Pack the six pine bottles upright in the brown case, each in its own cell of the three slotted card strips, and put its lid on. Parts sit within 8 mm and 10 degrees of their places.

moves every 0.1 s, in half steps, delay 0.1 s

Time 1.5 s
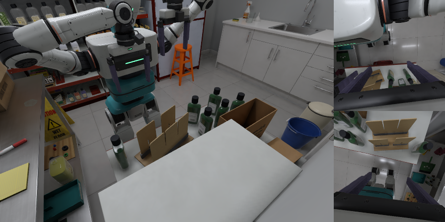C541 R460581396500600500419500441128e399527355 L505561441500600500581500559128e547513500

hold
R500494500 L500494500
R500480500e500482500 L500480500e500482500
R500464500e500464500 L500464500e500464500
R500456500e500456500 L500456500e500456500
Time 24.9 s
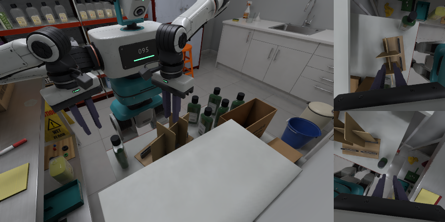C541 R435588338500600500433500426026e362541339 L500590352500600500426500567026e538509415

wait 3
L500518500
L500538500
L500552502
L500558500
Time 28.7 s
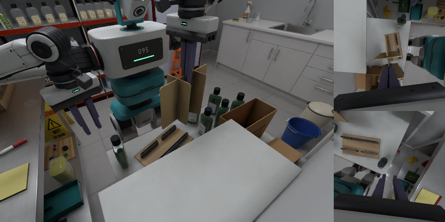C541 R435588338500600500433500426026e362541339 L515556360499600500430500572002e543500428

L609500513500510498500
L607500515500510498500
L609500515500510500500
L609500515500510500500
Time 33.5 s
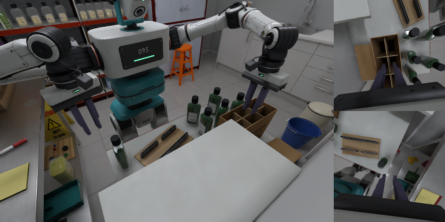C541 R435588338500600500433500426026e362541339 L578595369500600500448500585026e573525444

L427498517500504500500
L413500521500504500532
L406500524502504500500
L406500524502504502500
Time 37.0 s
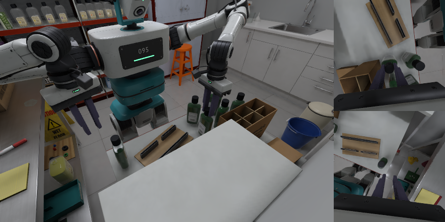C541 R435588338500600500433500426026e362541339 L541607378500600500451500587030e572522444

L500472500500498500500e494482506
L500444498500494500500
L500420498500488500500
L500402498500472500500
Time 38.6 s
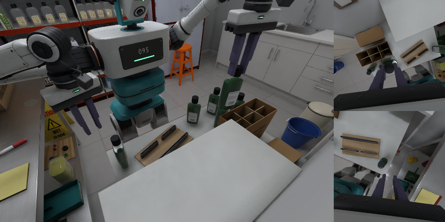C541 R435588338500600500433500426026e362541339 L555555368499600501407500464030e555500443

L527500480498472498500
L513498491
L504498498500496500500
hold
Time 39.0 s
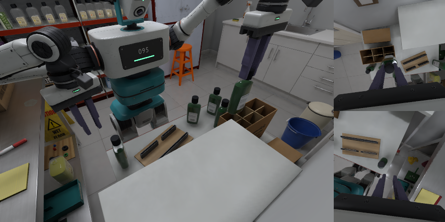C541 R435588338500600500433500426026e362541339 L561555364500600500415500448030e553502437

L500498500
hold
hold
hold
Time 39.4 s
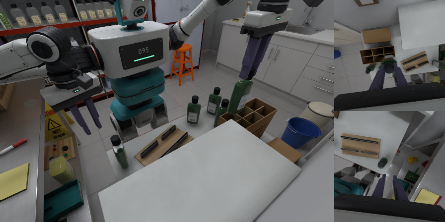C541 R435588338500600500433500426026e362541339 L561555364500600500415500447030e553502437

hold
hold
L498498502
hold
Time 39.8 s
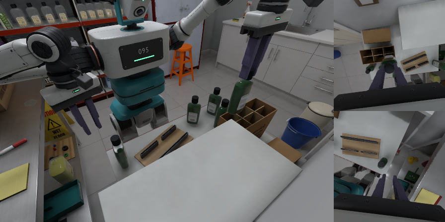C541 R435588338500600500433500426026e362541339 L561555364500600500415500447030e554502437

hold
hold
L500516500
L498532500
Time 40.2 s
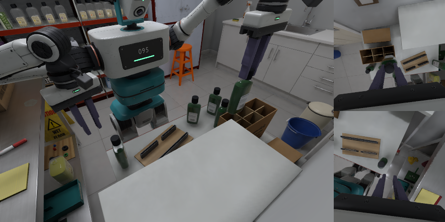C541 R435588338500600500433500426026e362541339 L560555364500600500415500447030e554502437

L498536500
L498532500
L500528500
L500528500
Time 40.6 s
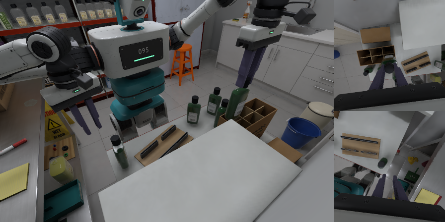C541 R435588338500600500433500426026e362541339 L560563364500600500415500447030e556504438

L500542500
L500558500
L500574500e528530502
L500586500
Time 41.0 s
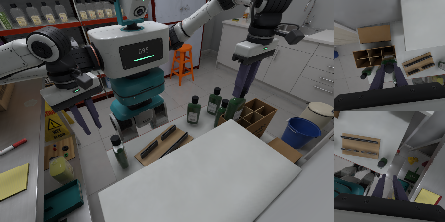C541 R435588338500600500433500426026e362541339 L560574364500600500415500447030e559506439

L498592500
L500590502
L498584502
L498576500e521540491
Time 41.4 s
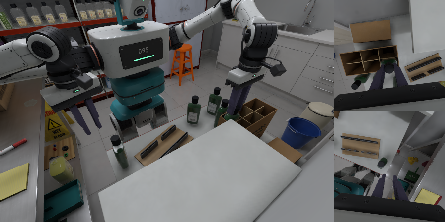C541 R435588338500600500433500426026e362541339 L560595364500600500415500447030e564514438

L500554500e518536493
L500532500e510520497
L498514502e502506498
hold
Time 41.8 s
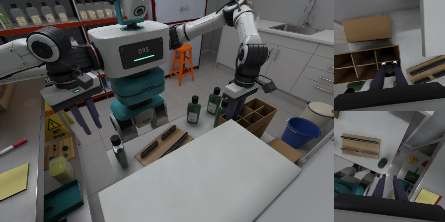C541 R435588338500600500433500426026e362540339 L560606364500600500415500447030e568521436

L500498500
hold
L500500500500500500510
hold
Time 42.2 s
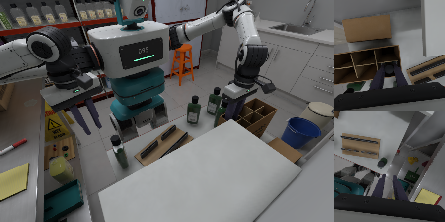C541 R435588338500600500433500426026e362541339 L560606364500600500415500447030e568521436

hold
hold
hold
hold
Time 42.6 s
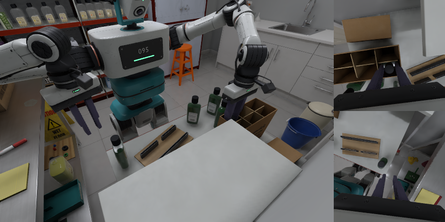C541 R435588338500600500433500426026e362541339 L560606364500600500415500447040e568521436

L500488500
L500474500
L500456500
L500448502
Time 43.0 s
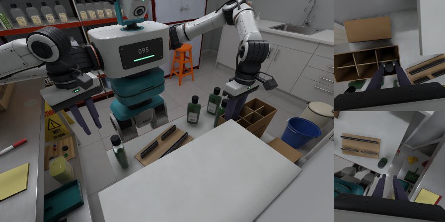C541 R435588338500600500433500426026e362541339 L560602364500600500415500447040e567520437

L494460508500506500500
L485476519500514500500
L470490538502526500500
L454498557500536500511
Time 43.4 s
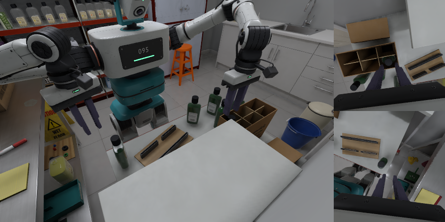C541 R435588338500600500433500426026e362541339 L558594367500600500411500454040e567516440

L439500572500542500500e513486553
L433498582500546500518e511486555
L429500584502546502500e511490553
L431502584502546502500e507494547
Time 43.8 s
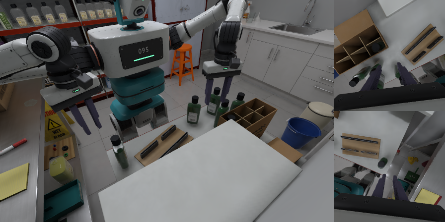C541 R435588338500600500433500426026e362540339 L544594383501600499401501485058e570513451

L437500576502546502500
L446500567502542502500
L461500546502530500500
L476500529502518500500
